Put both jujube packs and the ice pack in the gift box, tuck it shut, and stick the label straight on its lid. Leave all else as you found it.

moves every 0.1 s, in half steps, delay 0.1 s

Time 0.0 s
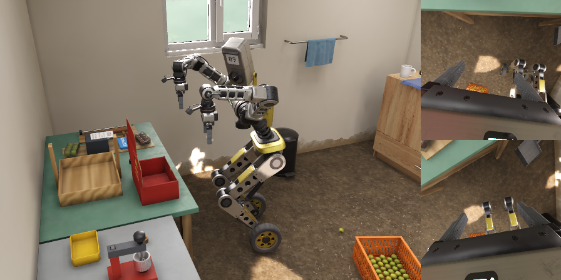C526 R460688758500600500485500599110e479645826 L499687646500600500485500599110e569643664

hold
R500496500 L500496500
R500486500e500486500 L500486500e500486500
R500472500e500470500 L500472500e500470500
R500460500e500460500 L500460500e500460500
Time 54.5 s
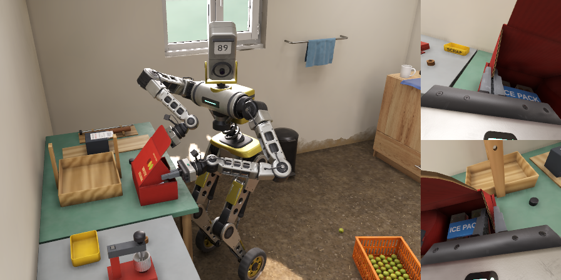C526 R439694632419551471468502595014e434624679 L453700582407507463463497593002e576704600

R557462515497504497500e549452496
R558446506494512492500e547452503
R557432496488520486500e547450510
R558424491486526483500e547450515
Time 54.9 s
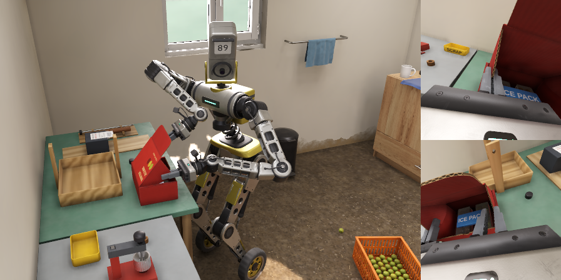C526 R451685634420554474474507596014e445614679 L453700582407506463463497593002e576704600

R556422489485526482511e549450519
R546426490483528480500e540458519
R536428490483528480521e536460524
R524432491485528482500e526468525
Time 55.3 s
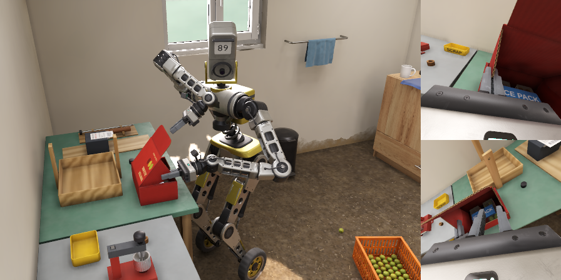C526 R462669632424562483495521598039e454604684 L453700582407506463463497593002e576704600

R512436490483526483514e512478521
R497444487483528483500e510478521
R486450480483528483500e508480519
R474458472483526483500e498492510
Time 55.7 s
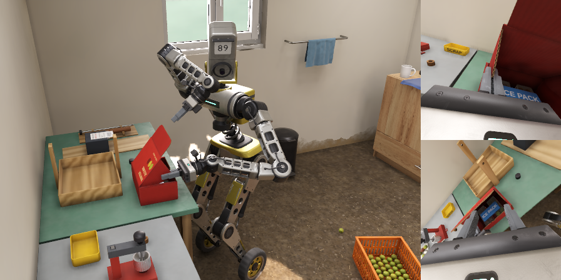C526 R463655629430571490519531593057e456599688 L453700582407506463463497593002e576704600

R462468464485526482500e487506500
R452476459483528480500
R448482457483528483500
R452490459483526483500
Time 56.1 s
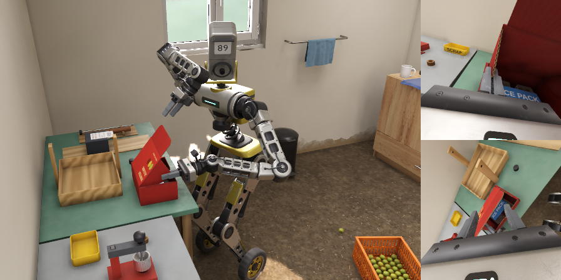C526 R455649621439579495542538583057e453602687 L453700582407506463463497593002e576704600

R458498462483526483500
R467508467483528483500
R476516471483528483500
R482524476483526483500
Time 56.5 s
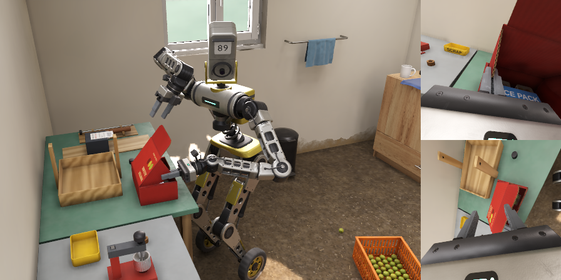C526 R447649614449586496563540567057e450607683 L453700582407506463463497593002e576704600

R485528479482526481500
R486530480483526480500
R489532481485528482500
R492532481483526483500
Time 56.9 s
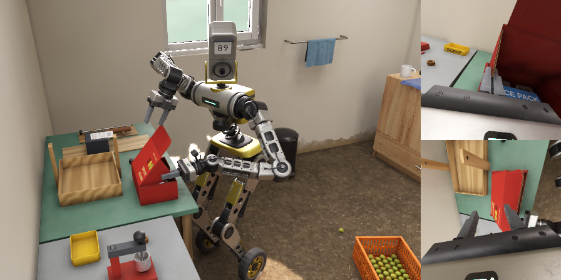C526 R444655609461592495580537548057e446611681 L453700582407506463463497593002e576704600

R492530481484524484500
R498528488488518486500
R510528497492512491500
R524528503
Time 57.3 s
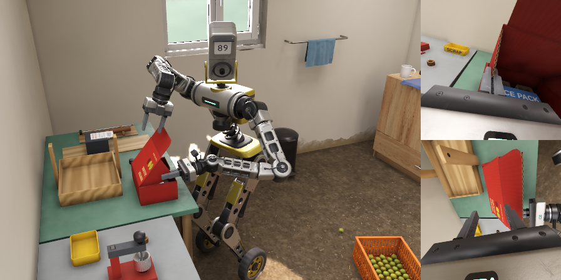C526 R443662606470595491590531531057e442614681 L453700582407507463463497593002e576704600

R533530509
R533534511500500500500
R530538511
R525544508
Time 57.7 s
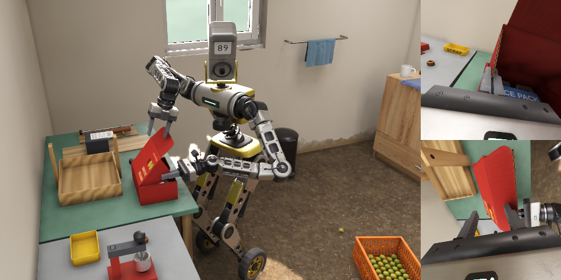C526 R449668608470595490590531529057e442614681 L453700582407505463463497593002e576705601

R518550506
R510552502
R500552500
R492550496502500496500 L499498498
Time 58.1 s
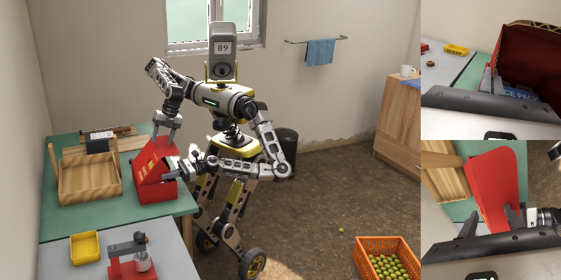C526 R451678608470595490590531529057e440617680 L453700582407504463463497593002e576705601

R486546496502500493500
R482540494505500488500
R479534494507500481500
R478532495509498477500
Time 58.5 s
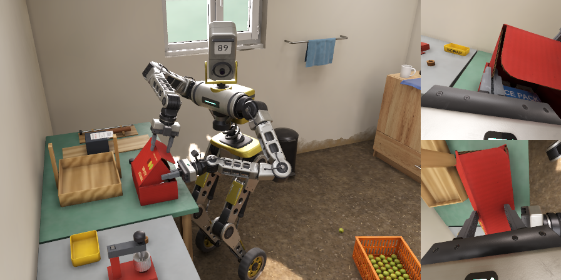C526 R449685607477597492592525529058e437622678 L453700582407506463463497593002e576704600

R479532497508498478500
R486526499506500485500
hold
R496516501502500496500
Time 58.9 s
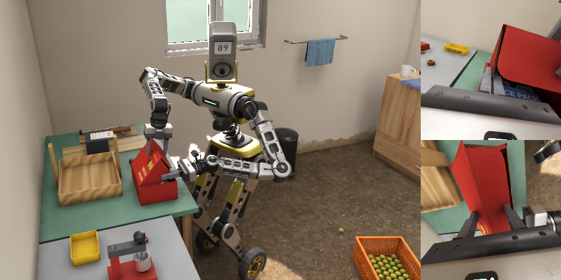C526 R446688606489599496594512531058e434627678 L453700582407506463463497593002e576704600

R498514501
L500496500498500501512
R498512501502498499500
R496510501502496499500
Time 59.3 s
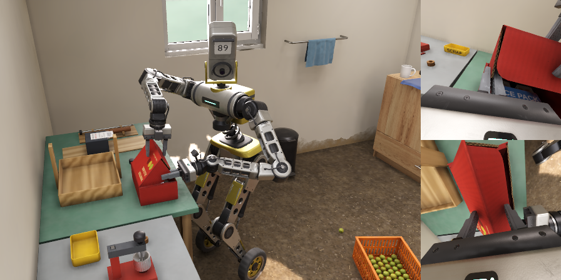C526 R446689606489599496595511531058e433627678 L453699582407505463463498593014e576704600

R494510500502496499500 L515502506
L540500516
L559498524
L567496524500500500509
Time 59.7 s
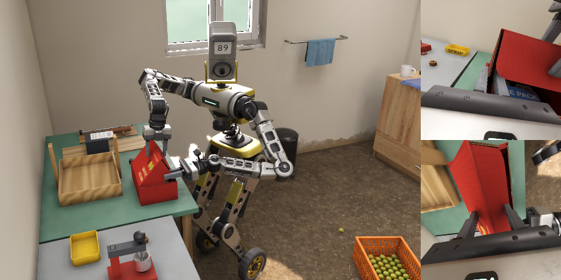C526 R446689606490599496594510533058e433628678 L458699584407505463463498593014e583703603

R498510501500498503500 L560494507
R503514503498498510500 L545486485502500499526
R505522503494500518500 L538478458
R508528504492500525500 L539468438500500500536
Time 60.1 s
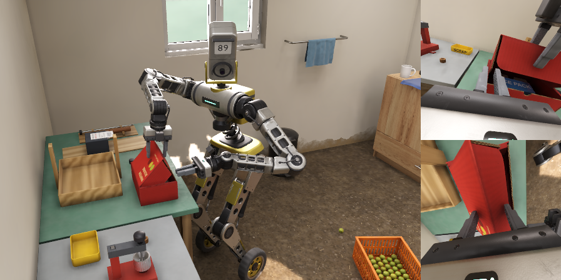C526 R446691607486599494593515533058e434626678 L470697585407506463463498593025e594694604

R509530505490500529500 L538468434e535436489
R508530504490500529500 L531474443e526446491
R507528502492500528500 L520482462
R504526502494500524500 L507492484
